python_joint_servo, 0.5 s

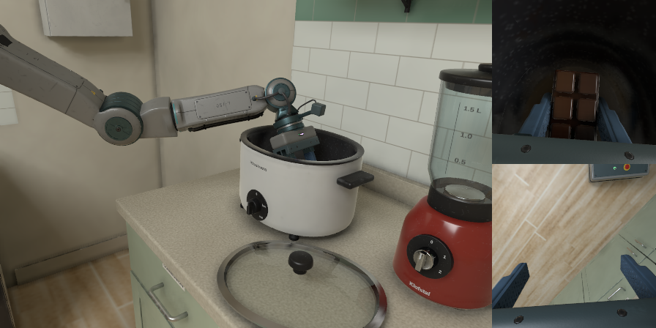R joints -10 146 119 -41 56 -161, 451 -378 1277, 0 0 -100, 0 100 0, 110. L joints 52 20 48 -144 83 -52, 817 402 992, 39 -32 -86, -63 -78 0, 49. Torso joints 842. Camera 764 -373 1326, -11 93 -36, 99 13 3
right.servo_j([-0.177, 2.556, 2.082, -0.713, 0.980, -2.811])
right.gripper.move(0.110)
left.servo_j([0.909, 0.351, 0.843, -2.508, 1.445, -0.901])
left.gripper.move(0.049)
torso.move(0.842)

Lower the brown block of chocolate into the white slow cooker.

right.servo_j([-0.178, 2.556, 2.081, -0.712, 0.980, -2.811])
left.servo_j([0.909, 0.350, 0.833, -2.508, 1.438, -0.907])
left.gripper.move(0.076)
